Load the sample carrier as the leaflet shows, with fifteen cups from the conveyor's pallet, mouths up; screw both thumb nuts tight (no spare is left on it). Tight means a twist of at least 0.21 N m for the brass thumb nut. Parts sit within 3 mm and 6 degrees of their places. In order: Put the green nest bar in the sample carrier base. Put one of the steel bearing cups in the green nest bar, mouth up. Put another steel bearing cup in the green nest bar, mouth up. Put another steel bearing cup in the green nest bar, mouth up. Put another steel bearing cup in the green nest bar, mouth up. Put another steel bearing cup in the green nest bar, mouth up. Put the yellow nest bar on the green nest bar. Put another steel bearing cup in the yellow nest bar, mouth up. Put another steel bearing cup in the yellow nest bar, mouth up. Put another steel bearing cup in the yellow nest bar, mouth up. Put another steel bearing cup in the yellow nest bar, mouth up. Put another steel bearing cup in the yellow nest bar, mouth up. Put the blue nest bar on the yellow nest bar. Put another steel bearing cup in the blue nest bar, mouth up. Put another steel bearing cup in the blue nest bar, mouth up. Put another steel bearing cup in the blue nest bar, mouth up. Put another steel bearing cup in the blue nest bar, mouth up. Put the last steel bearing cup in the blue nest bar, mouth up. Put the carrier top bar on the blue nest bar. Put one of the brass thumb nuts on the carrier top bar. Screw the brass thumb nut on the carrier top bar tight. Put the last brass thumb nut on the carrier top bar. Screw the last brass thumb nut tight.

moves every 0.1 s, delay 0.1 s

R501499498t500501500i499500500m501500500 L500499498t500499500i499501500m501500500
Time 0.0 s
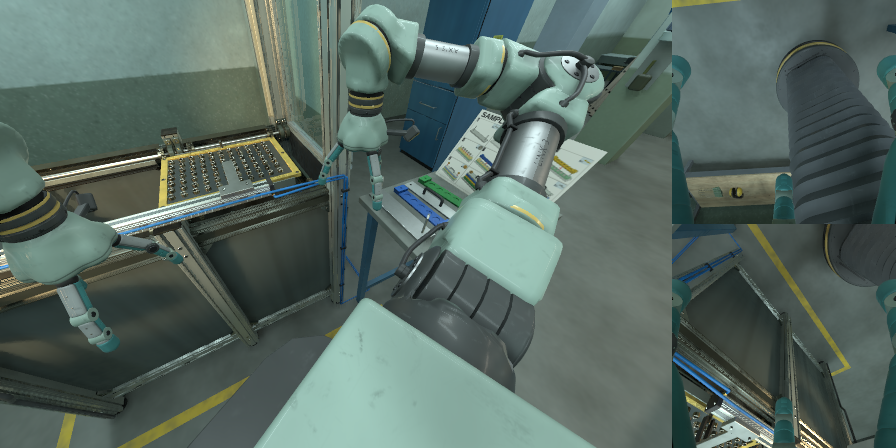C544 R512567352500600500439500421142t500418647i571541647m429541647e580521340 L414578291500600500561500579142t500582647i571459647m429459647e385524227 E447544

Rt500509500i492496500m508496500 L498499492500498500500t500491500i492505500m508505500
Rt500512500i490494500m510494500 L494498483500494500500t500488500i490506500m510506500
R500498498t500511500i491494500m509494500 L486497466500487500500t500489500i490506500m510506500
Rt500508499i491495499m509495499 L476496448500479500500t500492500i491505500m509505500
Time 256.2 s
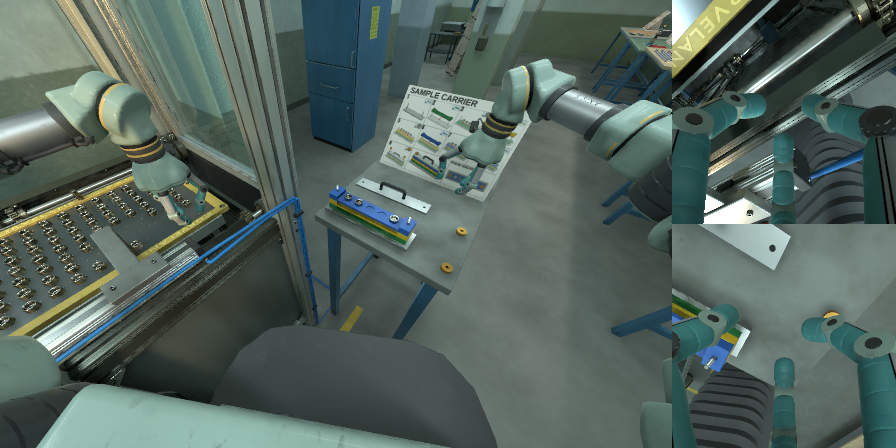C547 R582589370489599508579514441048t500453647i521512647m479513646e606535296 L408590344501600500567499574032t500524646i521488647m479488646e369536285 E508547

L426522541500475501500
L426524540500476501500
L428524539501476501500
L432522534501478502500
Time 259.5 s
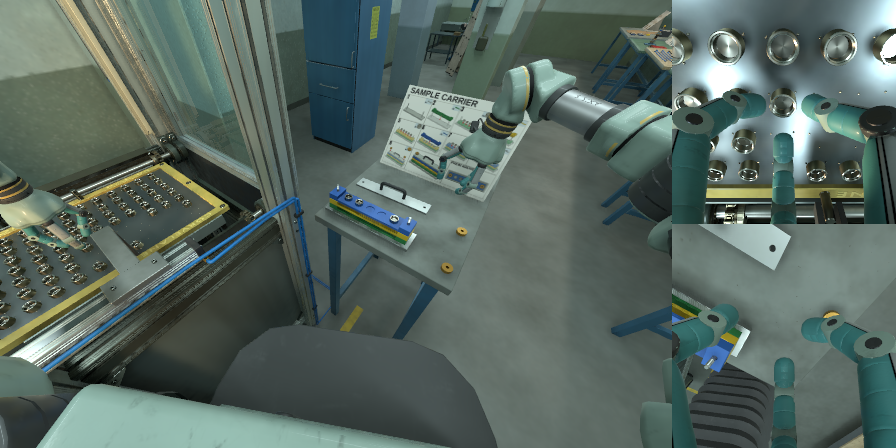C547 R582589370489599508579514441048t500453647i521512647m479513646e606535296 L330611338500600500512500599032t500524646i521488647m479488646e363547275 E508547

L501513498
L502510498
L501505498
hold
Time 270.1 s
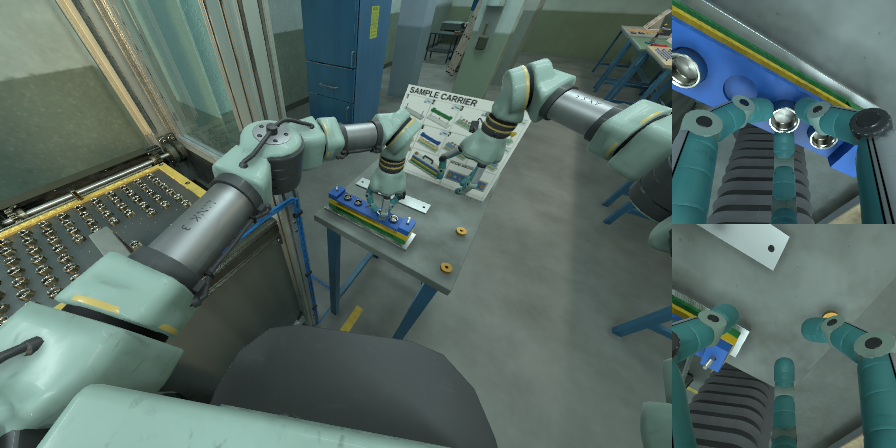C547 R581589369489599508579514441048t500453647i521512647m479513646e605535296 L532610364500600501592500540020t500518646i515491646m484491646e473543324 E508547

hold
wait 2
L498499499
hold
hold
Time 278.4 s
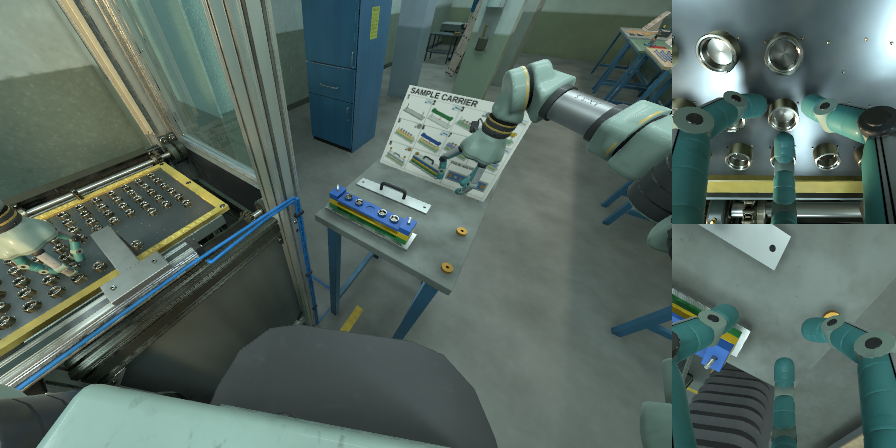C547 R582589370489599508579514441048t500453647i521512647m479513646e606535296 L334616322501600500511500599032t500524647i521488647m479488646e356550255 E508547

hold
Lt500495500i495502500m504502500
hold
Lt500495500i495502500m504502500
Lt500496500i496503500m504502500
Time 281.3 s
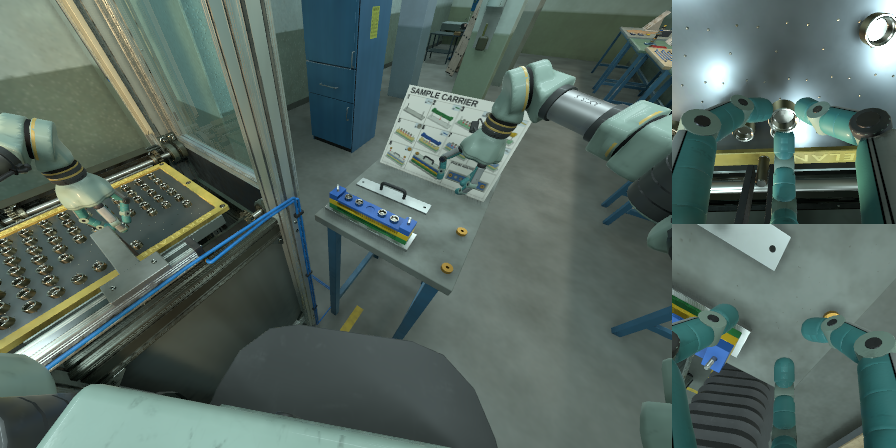C547 R582589370489599508579514441048t500453647i521512647m479513646e606535296 L357606350500600499518501598021t500518646i516490646m484491646e364545277 E508547

L577478520501515500500
L580472494501518500500e505487507
L579468476500521500500e500486498
L577467464500522500500t500496498e498487495
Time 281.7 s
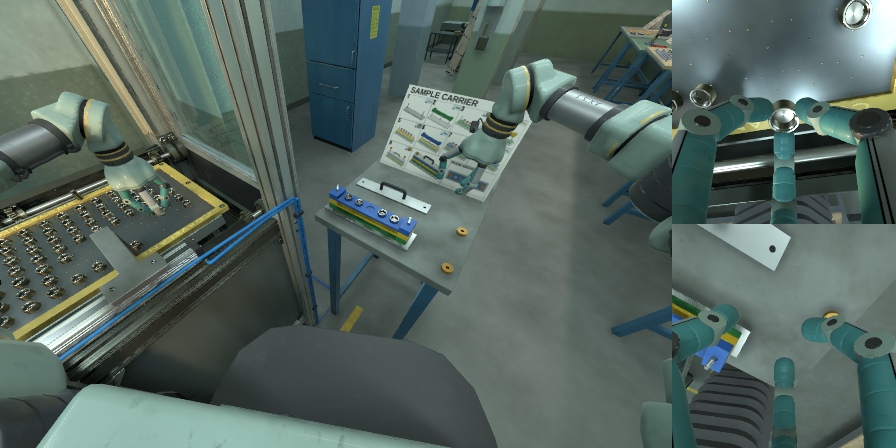C547 R582589369489599508579514441048t500453647i521512647m479513646e606535295 L381600357500600500534500594021t500518646i516490646m484491646e369543286 E508547

L576468459500522500500t500495498i495504498m505503498e500488498
L577472458500522500500e504488504
L578477457499523500500
L579484456499523500500
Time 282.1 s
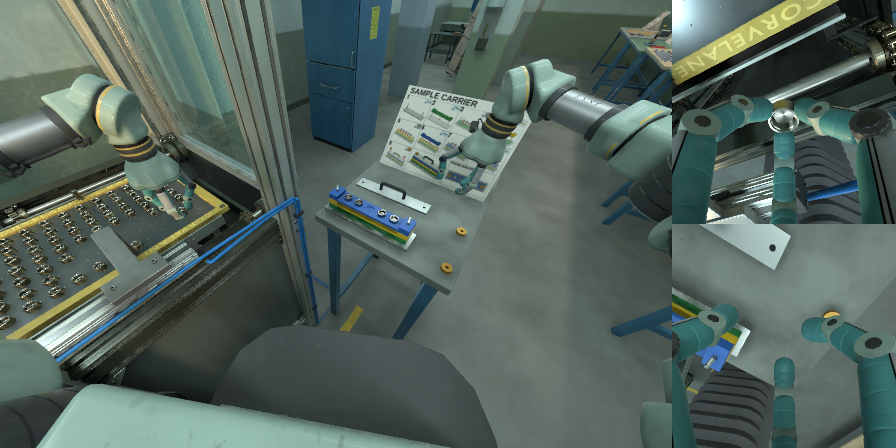C547 R582589370489599508579514441048t500453647i521512647m479513646e606535296 L406590345499600501556500583020t500518646i516490646m484491646e368539285 E508547

L580490455499523499500
L579494454499522499500
L580497454499522499500
L580498455499523500500
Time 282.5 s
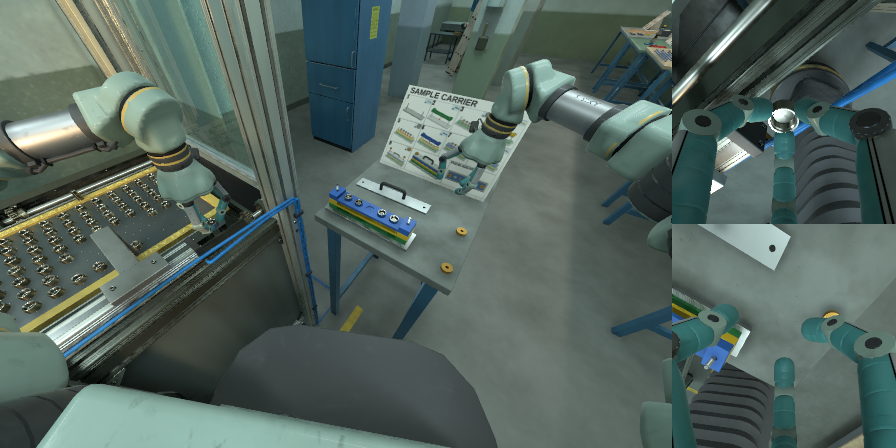C547 R582589370489599508579514441048t500453647i521512647m479513646e605535296 L432587331499600501575500566020t500518646i516491646m484491646e372536291 E508547

L581499457499523500500
L584500468499524499500
L586502482499524499500
L587504502499524499500
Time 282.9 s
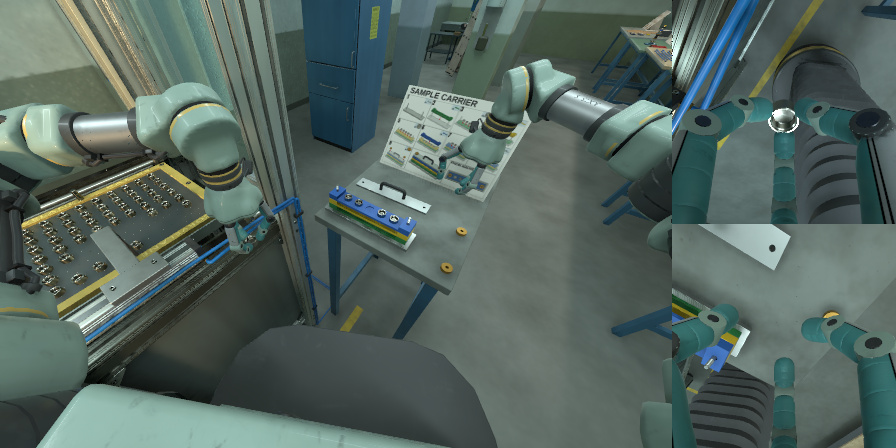C547 R582589370489599508579514441048t500453647i521512647m479513646e605535296 L458587319499600501589501545020t500518646i516491646m484491646e386533305 E508547

L585505520500524499500
L582506533500523499500
L579506540500523499500
L575507547500521499500
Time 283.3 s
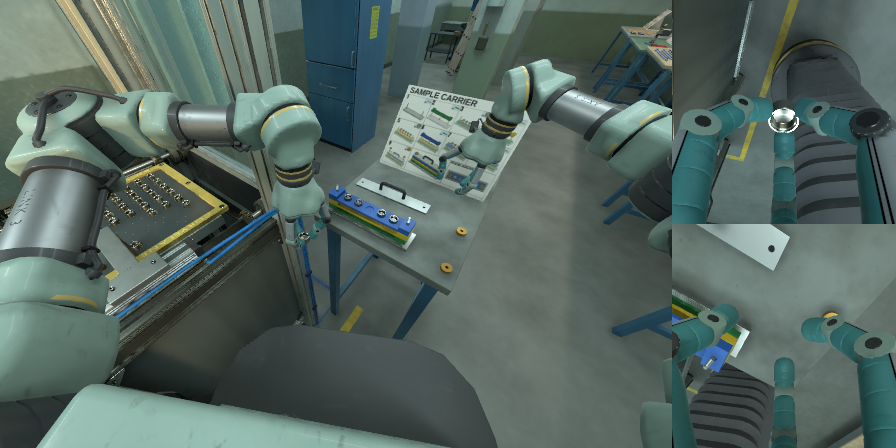C547 R581589370489599508579514441048t500453647i521512647m479513646e605535296 L485589325499600500598501520020t500518646i516491646m484491646e412532321 E508547

L570508554501519499500
L563510561501515499500
L556510567501513499500
L546510566501510500500
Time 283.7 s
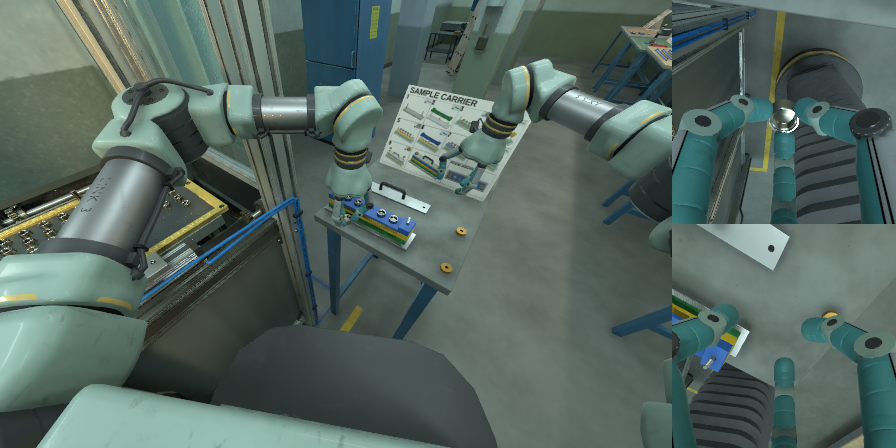C547 R581589369489599508579514441048t500453647i521512647m479513646e605535296 L507592343499600499600501499020t500518646i516491646m484491646e436531327 E508547

L539509562501508499500
L532511555502506499500
L525516545502505499500
L516520533
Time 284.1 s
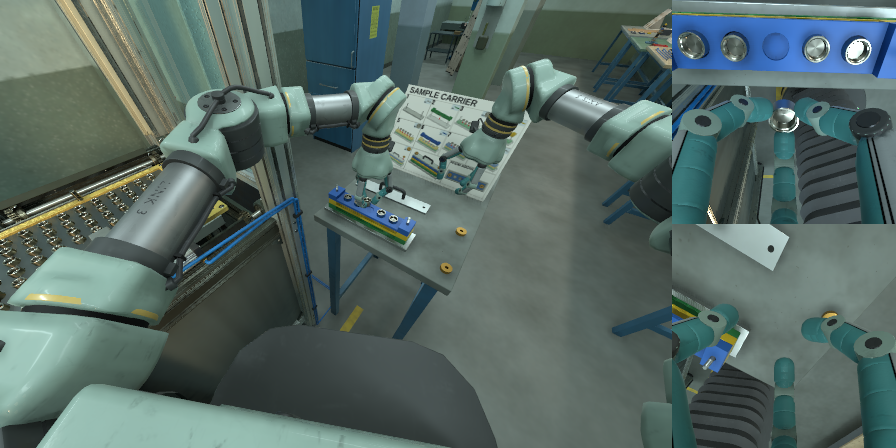C547 R581589369489599508579514441048t500453647i521512647m479513646e605535295 L521596362499600499600501490020t500518646i516491646m484491646e458533326 E508547

L508519519
L502514509
Lt500497499i497502499m503501499
hold
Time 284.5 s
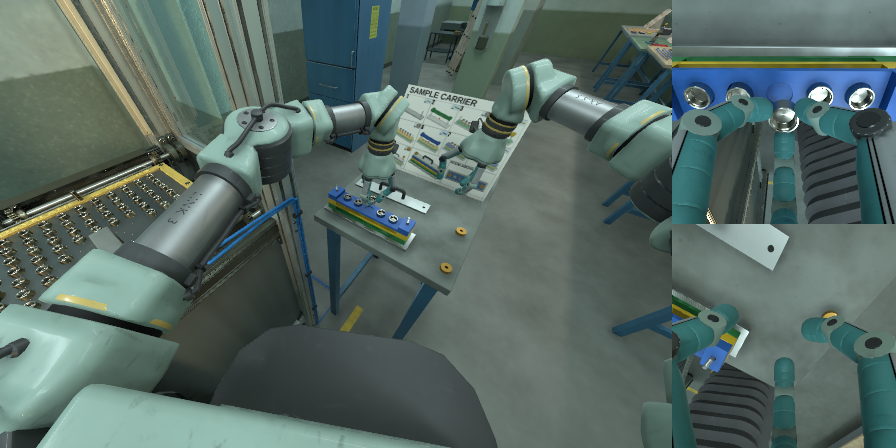C547 R581589369489599508579514441048t500453647i521512647m479513646e605535295 L525602369499600500599501488020t500518646i516491646m484491646e469538325 E508547

hold
Lt500497498i496503498
hold
hold
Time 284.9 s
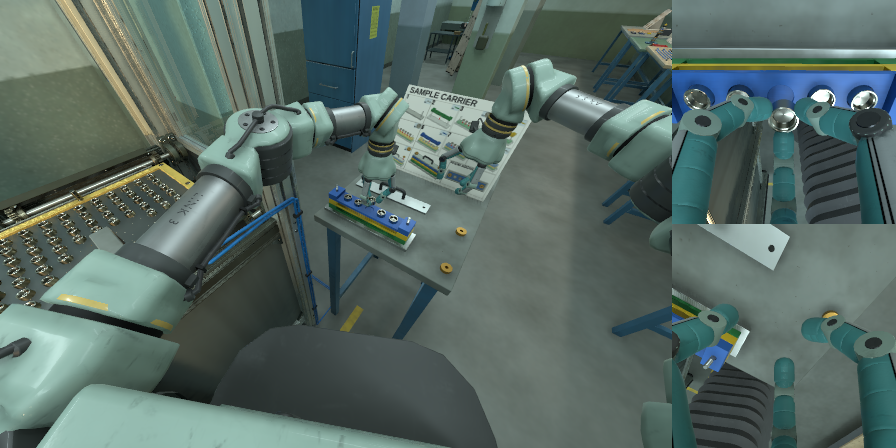C547 R581589369489599508579514441048t500453647i521512647m479513646e605535295 L525602370499600500599501488021t500518646i516490647m484491646e469539325 E508547

hold
L497499498
L495499498
hold
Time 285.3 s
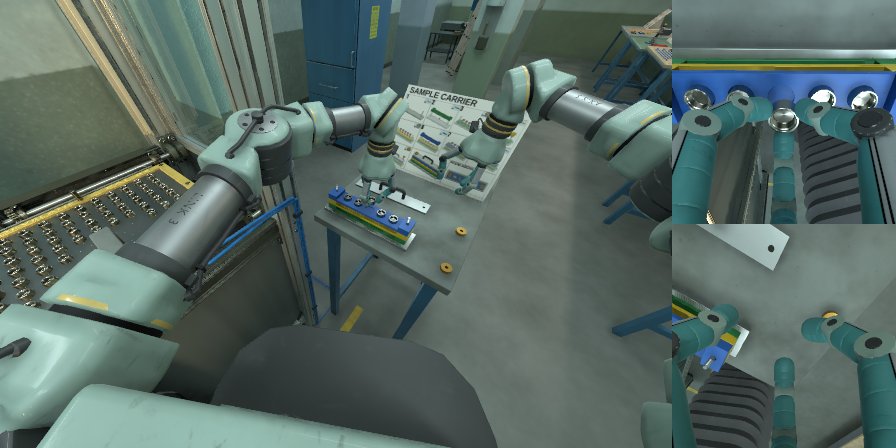C547 R581589369489599508579514441048t500453647i521512647m479513646e605535295 L525603370499600500599501488021t500518646i516490647m484491646e469539325 E508547

hold
hold
hold
L498503498
L498508499
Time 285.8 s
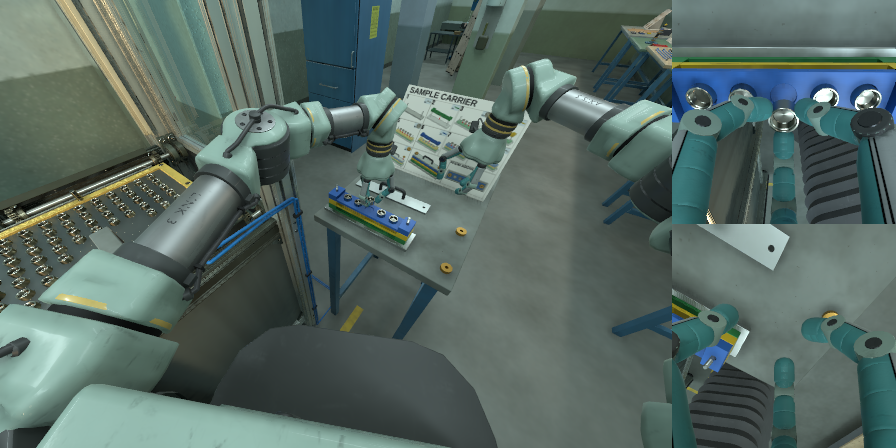C547 R581589369489599508579514441048t500453647i521512647m479513646e605535295 L524603370500600500599501488021t500518646i516490647m484491646e468539325 E508547

L498514499
L498517499
L499516498
L499513498
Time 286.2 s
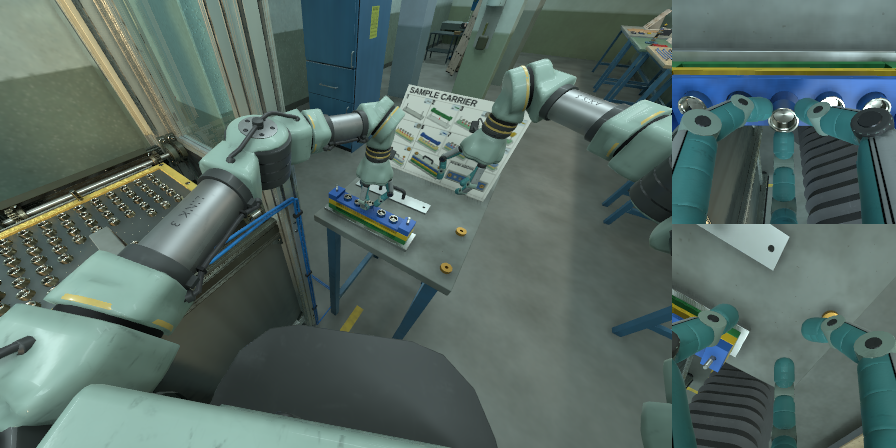C547 R581589369489599508579514441048t500453647i521512647m479513646e605535295 L524607370499600500599501488021t500518646i516490647m484491646e468542325 E508547

hold
L498503498
Lt500497499m503503498
hold
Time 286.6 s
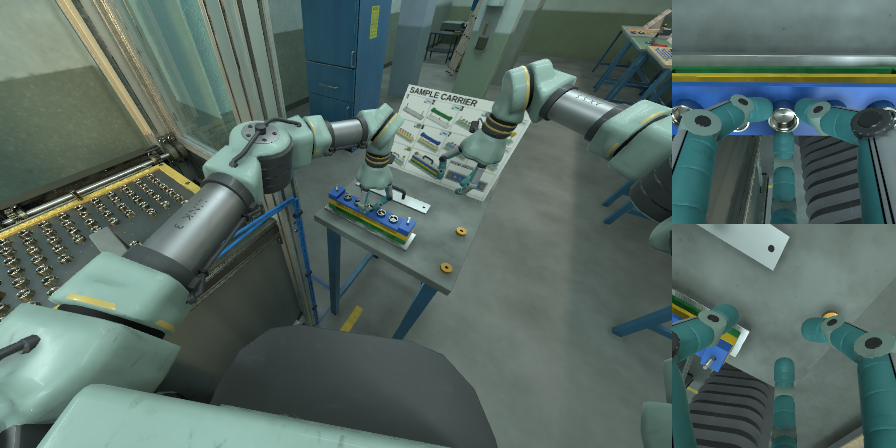C547 R581589369489599508579514441048t500453647i521512647m479513646e605535295 L524610370499600501599501488021t500518646i516490646m484491646e469544325 E508547

hold
hold
Lt500498499i497501499m502501499
Lt500499500i499500500m501500500
Lt500501500i501500500m499500500
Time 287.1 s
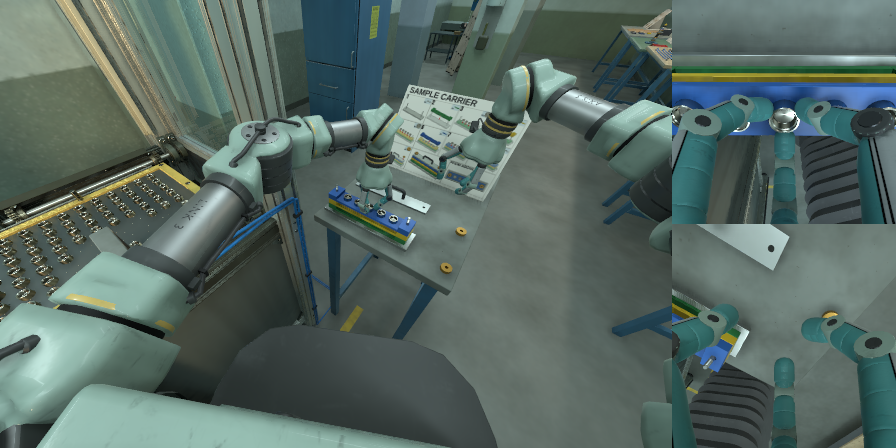C547 R581589369489599508579514441048t500453647i521512647m479513646e605535295 L524610370499600501599501488021t500519646i516491646m484491646e469544325 E508547

Lt500502500i502499500m498499500
Lt500504500i503498500m497498500
Lt500503500
Li503498500m499499500
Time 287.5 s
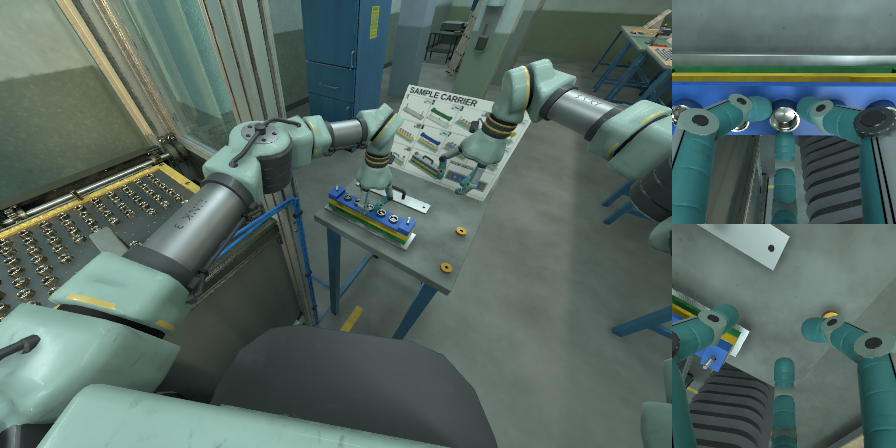C547 R581589369489599508579514441048t500453647i521512647m479513646e605535296 L524610370500600501599501488025t500521646i517490646m481490646e469544326 E508547

Lt500502500
L498497498
L498490497
L497479495500498500500
L491464485500494500500m499499500
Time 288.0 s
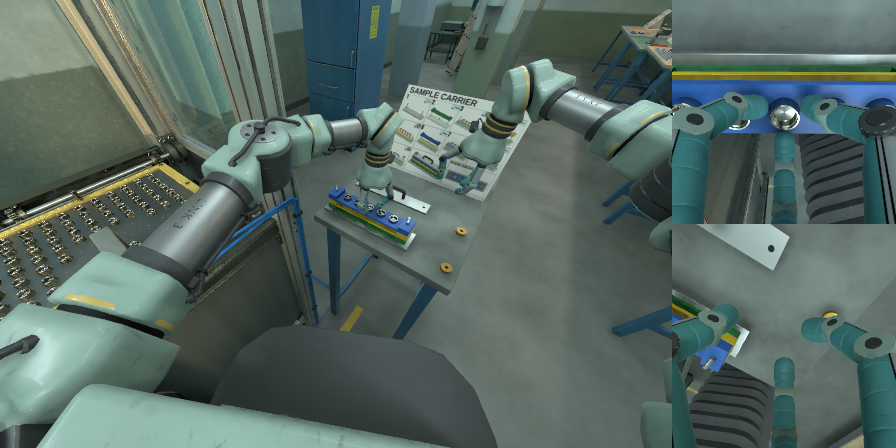C547 R581589369489599508579514441048t500453647i521512647m479513646e605535295 L524609370499600500599501488029t500523646i520488646m481489646e468543325 E508547

L483453473500489500500t500500501i501500501
L473457459500484500500m499499501
L467469448500480500500
L460480440499477500500e441492503
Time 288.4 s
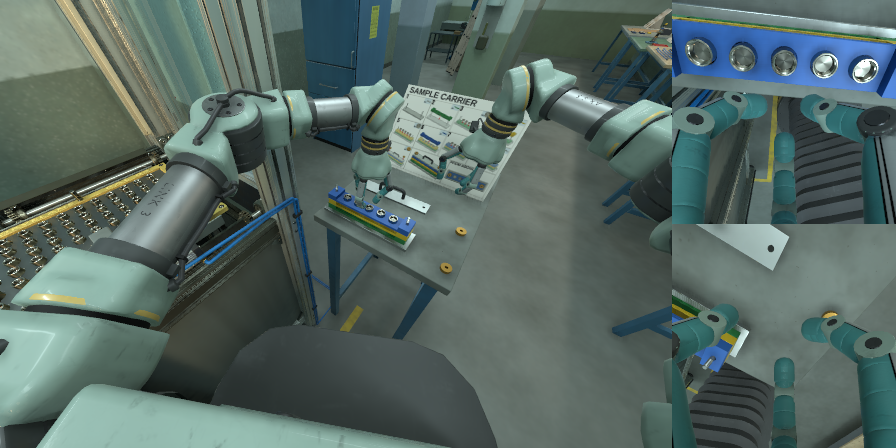C547 R581589369489599508579514441048t500453647i521512647m479513646e605535295 L519596361499600501600501501031t500523647i521488647m480489646e459534326 E508547

L455484434499475500500t500501500
L448486433499473500500
L440487435499472500500
L433489440499471500500
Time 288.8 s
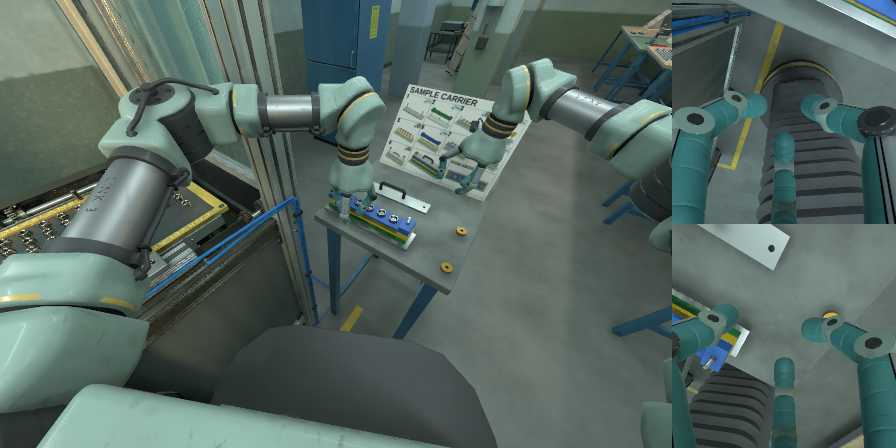C547 R581589369489599508579514441048t500453647i521512647m479513646e605535295 L505591341500600501596500528032t500524647i521488647m480488647e438531327 E508547

L427491446499471500500
L423492451499471500500
L421492455499471500500
R501498498500503500500 L419491461499472501500
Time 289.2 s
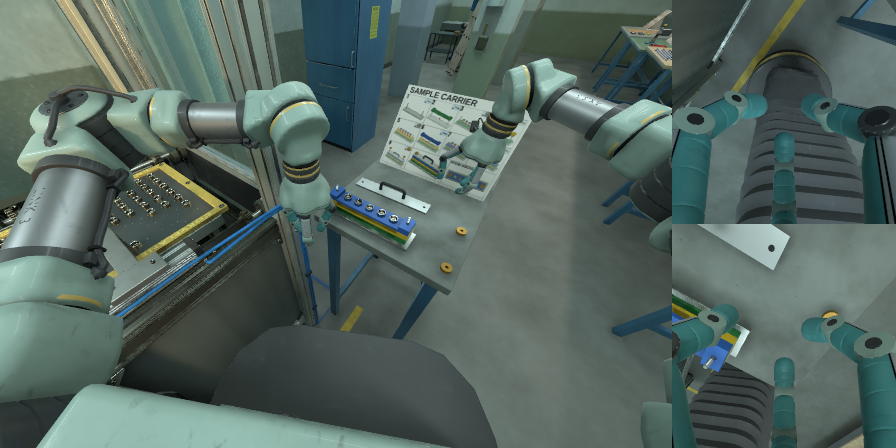C547 R581589369489599508579514441048t500453647i521512647m479513646e605535296 L482588324500600501582499557032t500524647i521488647m480488647e415532322 E508547

R506498496499508500500 L416489470499472501500
R514497492499516500500 L414486481499474501500
R523496488498526499500 L413484493499475500500
R530494485497535500500 L413483501499477500500
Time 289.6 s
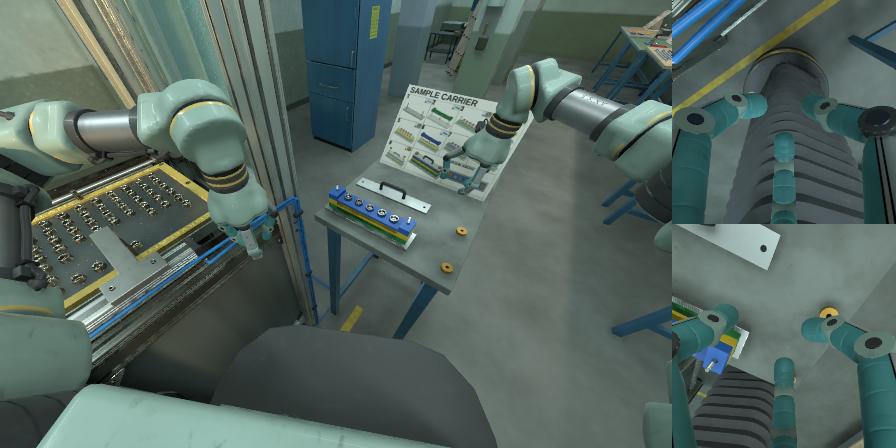C547 R584589368490599508572513432048t500453647i521512647m479513646e607535295 L455585316500600501561499579032t500524647i521488647m480488647e389533307 E508547

R535494483497542500500 L414483506499478500500
R537494482496545500500 L414482509499478501500
R538494482496545500500 L413482510499478501500
R539494482496545500500 L414482510500479501500
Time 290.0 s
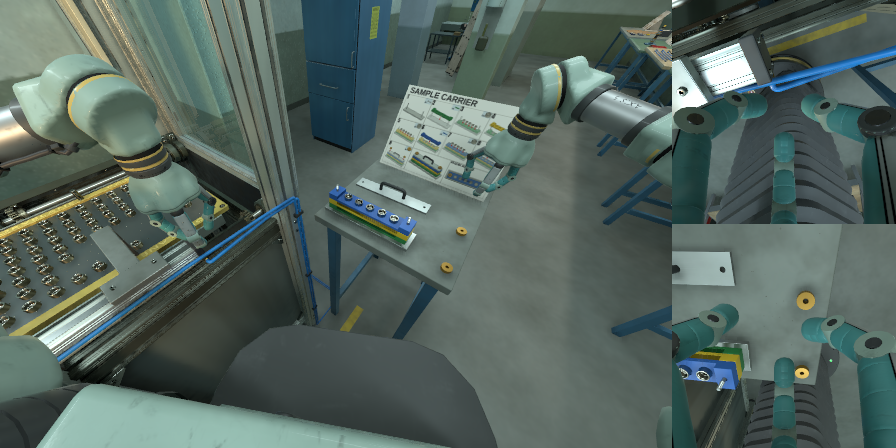C547 R595587364494599509535510407048t500453647i521512647m479513646e613534290 L427579318500600500540500592032t500524647i521488647m480488647e369535286 E508547

R539495482496546500500 L415483510500479501500
R539495482496546500500 L425485508500482501500
R539496482496546500500 L440488506500485501500
R539497482496546500500 L460491504500490501500
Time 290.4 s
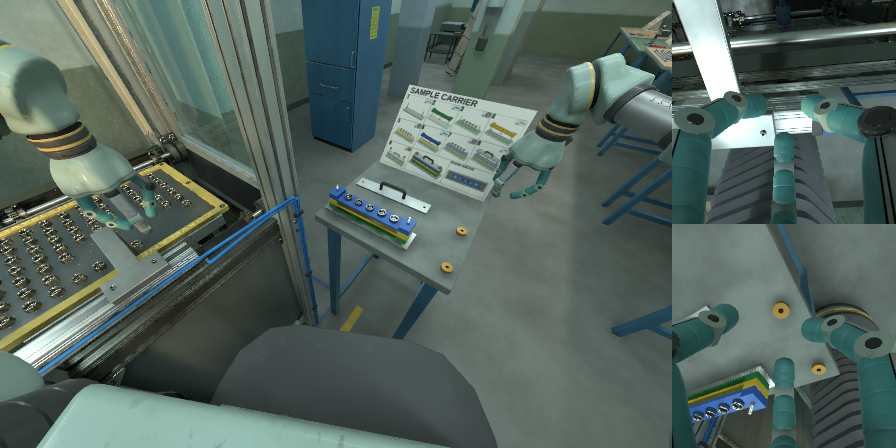C547 R608586358497600507485506401048t500453647i521512647m479513646e618534285 L401574322501600500519500598032t500524647i521488647m480488647e361538270 E508547

R540498482496546500500
R539498482496545500500
R538498482496543500500
R533498484497538500500 L499498499
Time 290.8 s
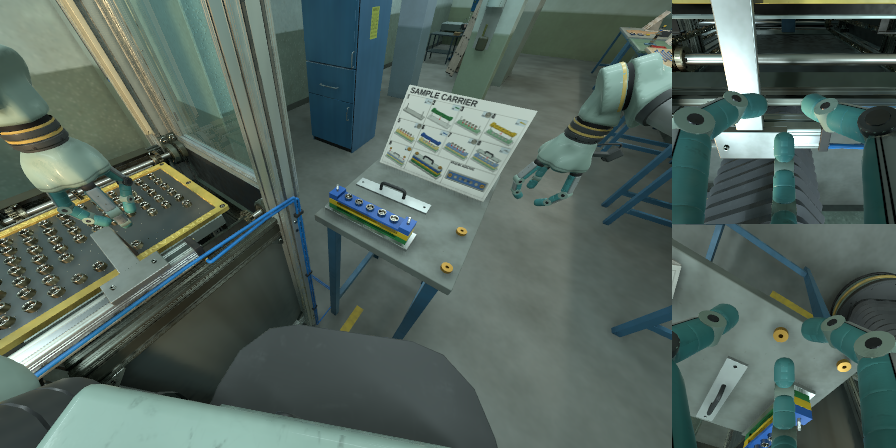C547 R621585353500600503438502422048t500453647i521512647m479513646e622534281 L394573323500600500512500599032t500524647i521488647m480488647e359539267 E508547

R526499487498530499500 L499498499500500500500
R517499491498520499500
R509499495499511500500 L500499499
hold
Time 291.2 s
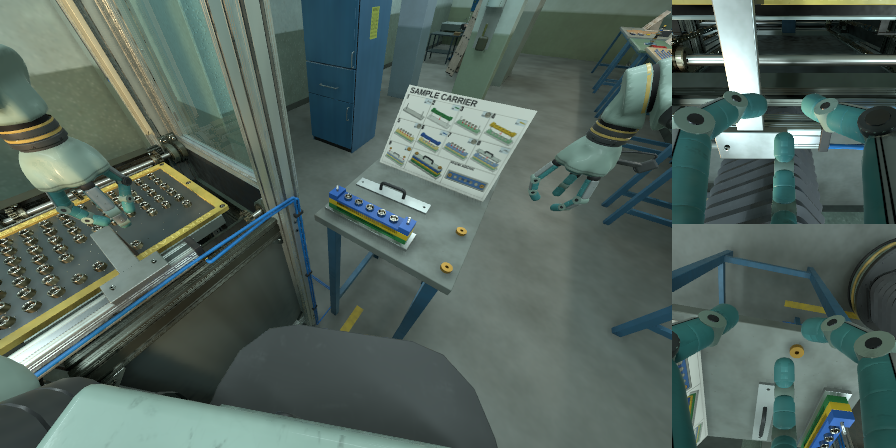C547 R629585349500600500416501446048t500453647i521512647m479513646e624534279 L393573323500600500512500599032t500524647i521488647m480488647e359539267 E508547

R500499498500501500500
hold
R500499498
hold
hold
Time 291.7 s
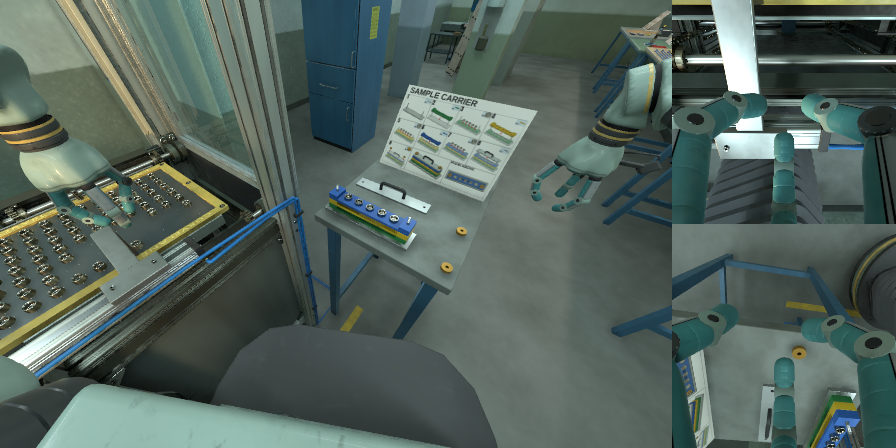C547 R629585349500600500415500447048t500453647i521512647m479513646e624534279 L393573323500600500512500599032t500524647i521488647m480488647e359539267 E508547

L501498499
L502498499
hold
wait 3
B502502507
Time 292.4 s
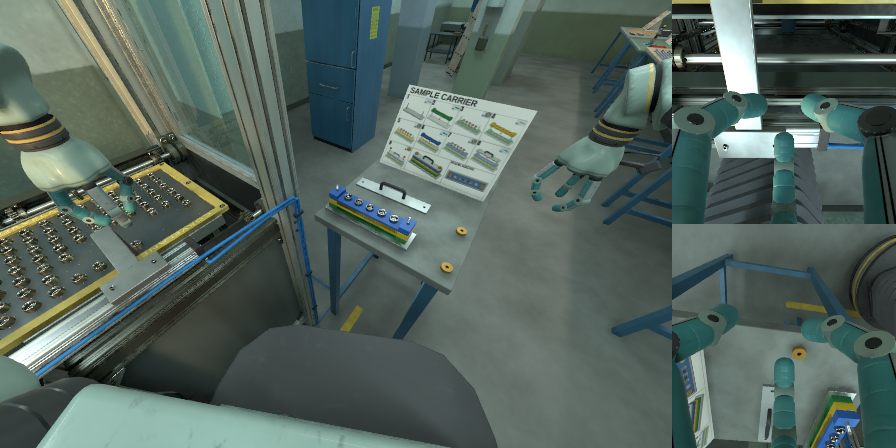C547 R629585349500600500415500447048t500453647i521512647m479513646e624534279 L394573323500600500512500599032t500524647i521488647m480488647e359539267 E508547

B505507520
B509514536
B513520550
B515523561
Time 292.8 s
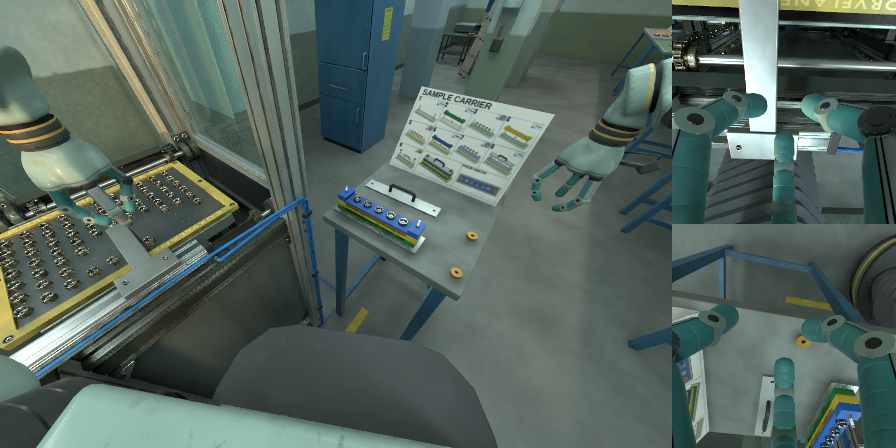C547 R629586350500600500415500447048t500453647i521512647m479513646e622534280 L393572323499600500512500599032t500524647i521488647m480488647e358539268 E508547

B516525567
B517526569
B516525565
B514522557
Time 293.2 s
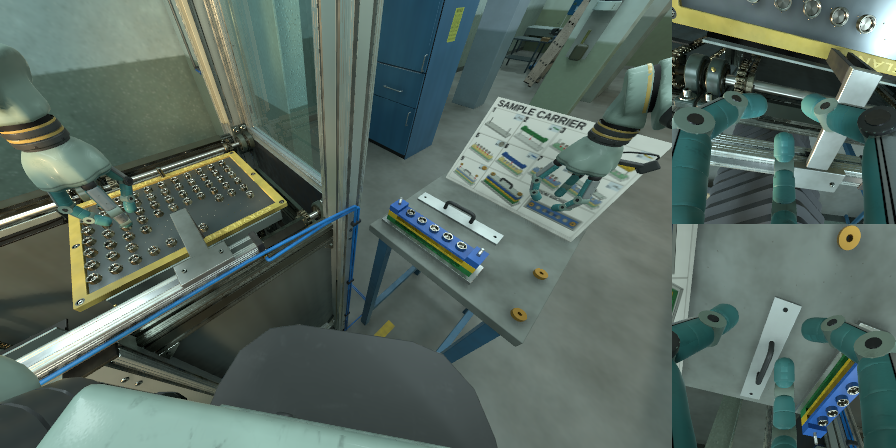C547 R629585349500600500415500447048t500453647i521512647m479513646e624534278 L394573323500600499512501599032t500524647i521488647m480488647e360539266 E508547

B511517545
B507511531
B503505514
hold
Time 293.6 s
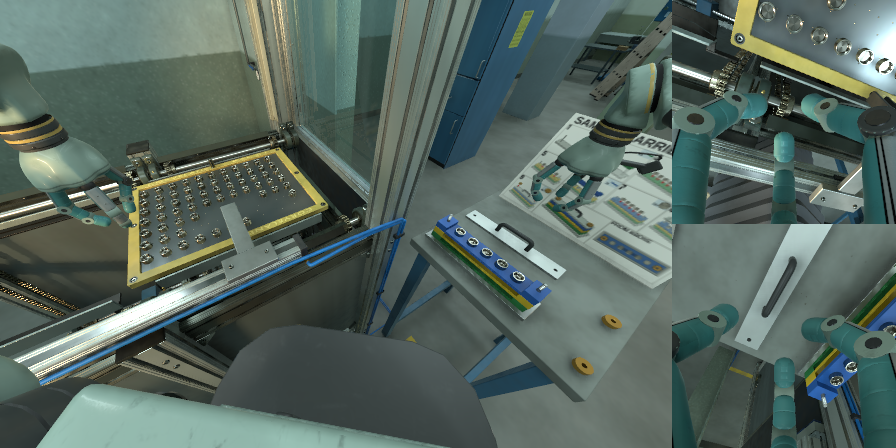C548 R630585348501600500415501447048t500453647i521512647m479513646e625534277 L394573322501600500512500599032t500524647i521488647m480488647e361539266 E508547

hold
hold
hold
hold
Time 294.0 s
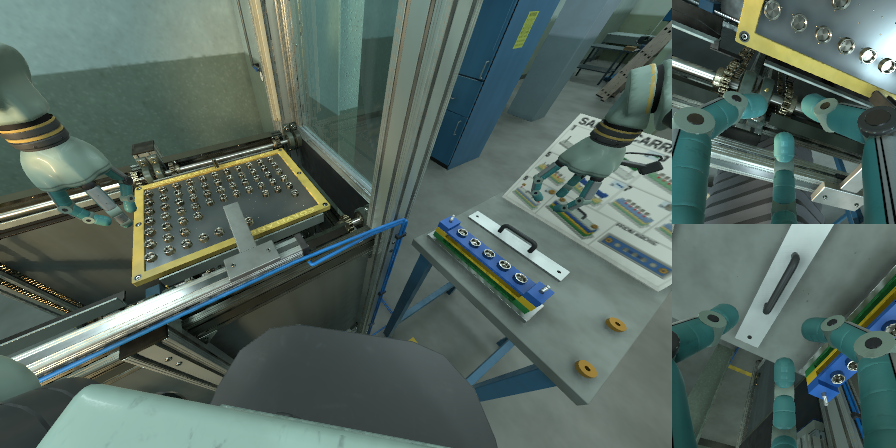C547 R629585349500600500415500447048t500453647i521512647m479513646e623534279 L394572323500600500512500599032t500524647i521488647m480488647e359539267 E508547

hold
hold
hold
hold
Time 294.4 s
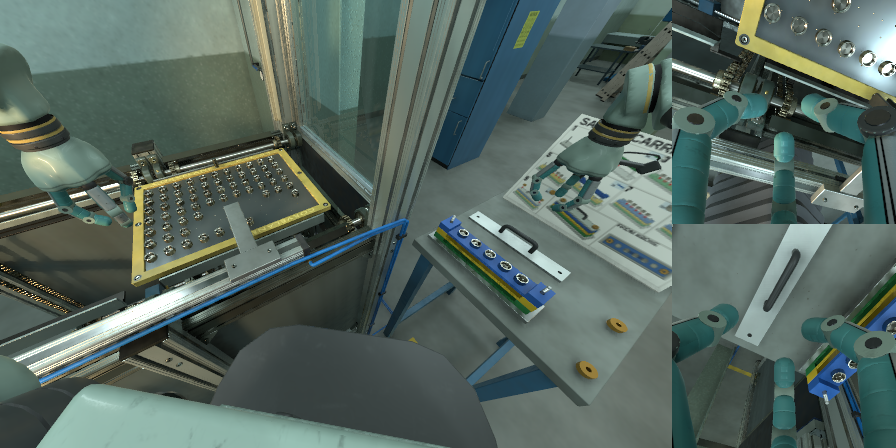C547 R629585349501600500415500447048t500453647i521512647m479513646e624534279 L394573323500600500512500599032t500524647i521488647m480488647e360539267 E508547

hold
hold
hold
E498500
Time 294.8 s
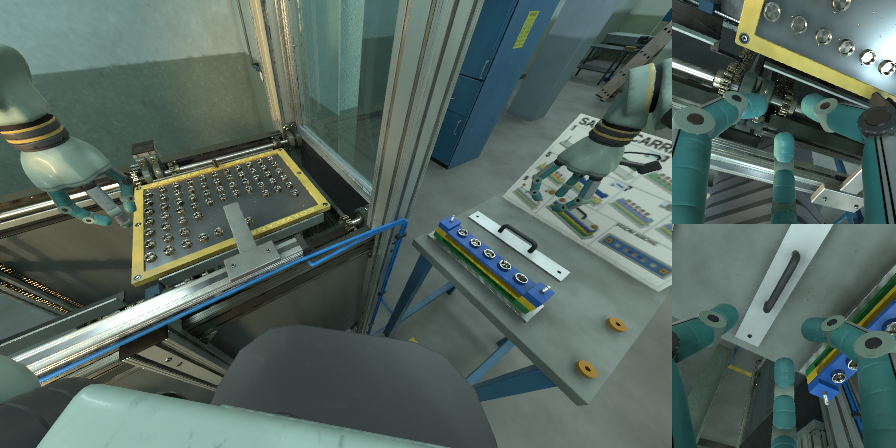C547 R629585349500600500415500447048t500453647i521512647m479513646e624534279 L394573323500600500512500599032t500524647i521488647m480488647e359539267 E508547

E483500
E455500
E422500
E398500
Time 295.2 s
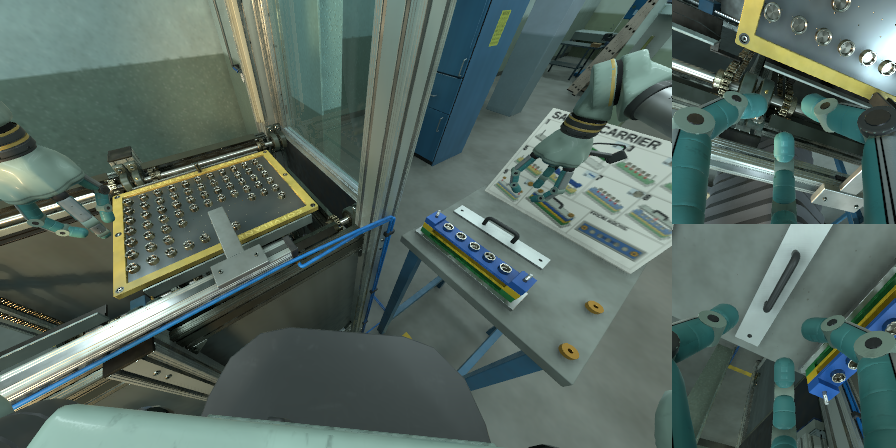C547 R616585362500600500421500439048t500453647i521512647m479513646e618534291 L384573312500600500502500600032t500524647i521488647m480488647e356539252 E502547

E392500
E407500
E438500
hold
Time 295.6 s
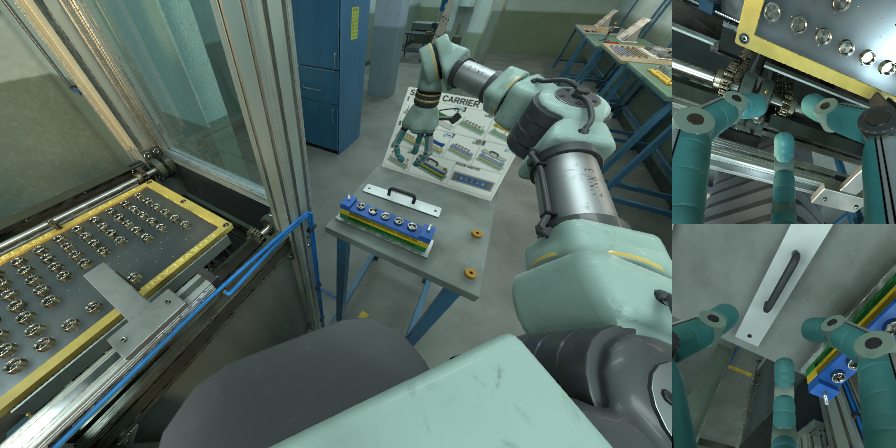C547 R548585398500600500454500411048t500453647i521512647m479513646e579534335 L359573256500600500460500592032t500524647i521488647m480488647e358539190 E477547

hold
hold
hold
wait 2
R501509499t500503500i501500500m499500500
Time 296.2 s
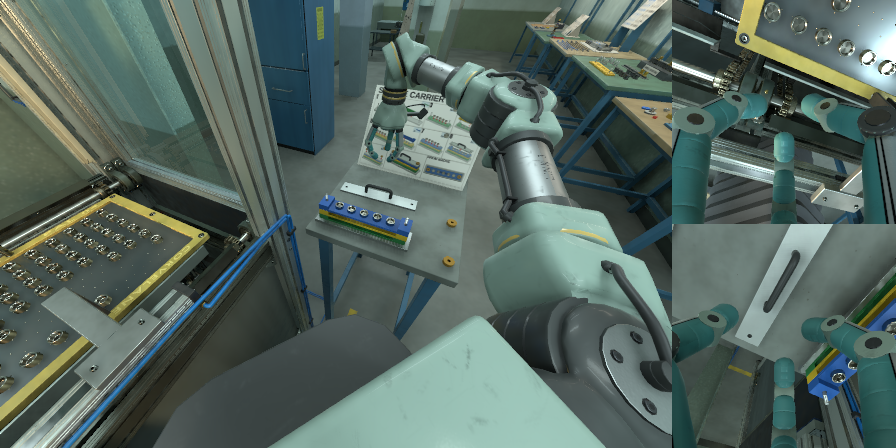C547 R536585402500600500460500408048t500453647i521512647m479513646e571534341 L357573246500600500453500588032t500524647i521488647m480488647e361539180 E473547

R502522499t500512500
R503542498t500512500
R504557499t500512500
R504556499t500512500
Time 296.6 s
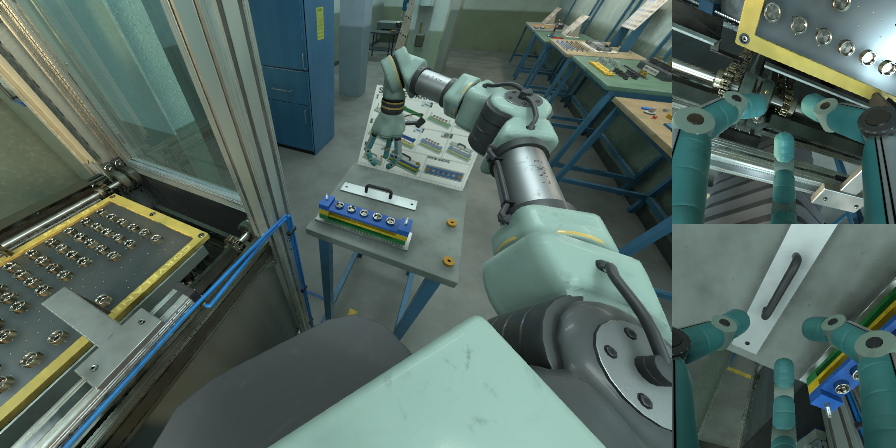C547 R536594402501600500460500408042t500463647i522512647m478513646e572537341 L357573246500600500453500588032t500524647i521488647m480488647e361539180 E473547

R502546499t500502499i496498498m504498499
R501527498t500509497i487493494m513493495
R501513498t500503500i499500500m501500500
Rt500510498i492495497m508496497
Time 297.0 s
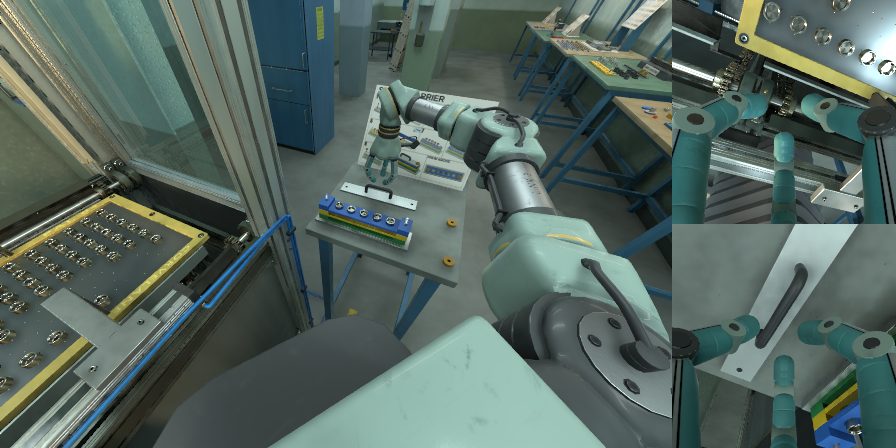C547 R537608401500600500460500408027t500472645i515509644m484509644e574546341 L357573246500600500453500588032t500524647i521488647m480488647e361539180 E473547

Rt500499502i507504503m493504503
Rt500500501
hold
R501501499
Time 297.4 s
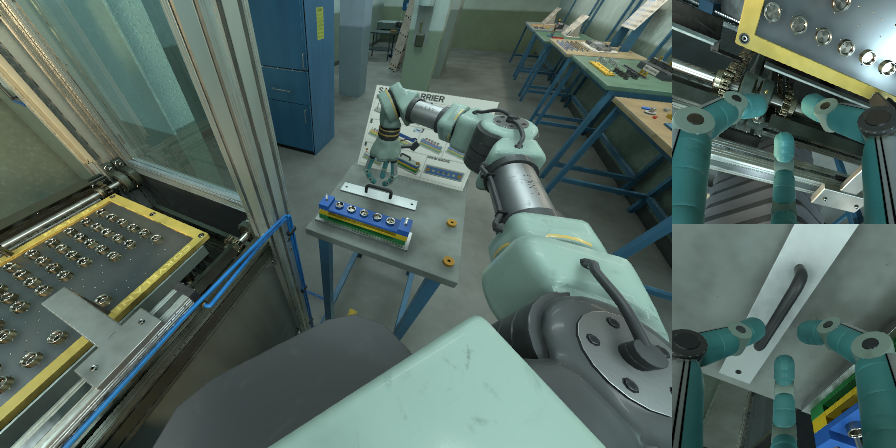C547 R537609401500600500460500408031t500474646i519511646m481512646e574547341 L357573246500600500453500588032t500524647i521488647m480488647e361539180 E473547

R501505500
R501512500i501501500
R502520500500500501500
R502523500
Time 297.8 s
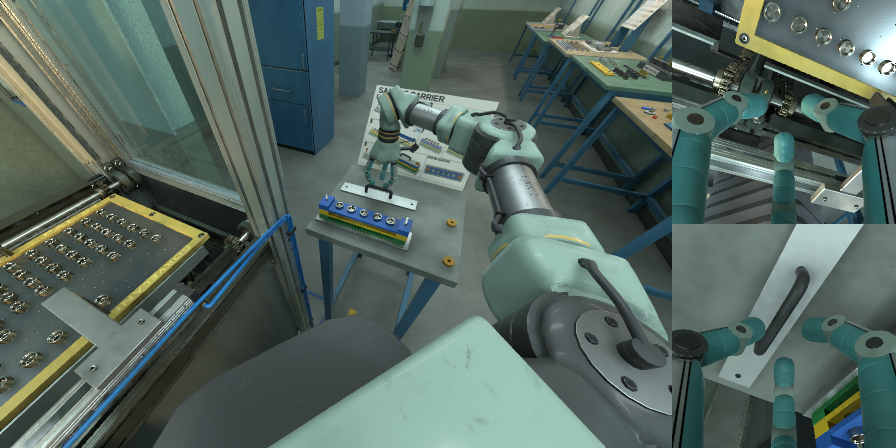C547 R537611402500600500460500408034t500475647i521512646m479513647e574548341 L357573246500600500453500588032t500524647i521488647m480488647e361539180 E473547

R501522500
R501515500
R500508499
hold
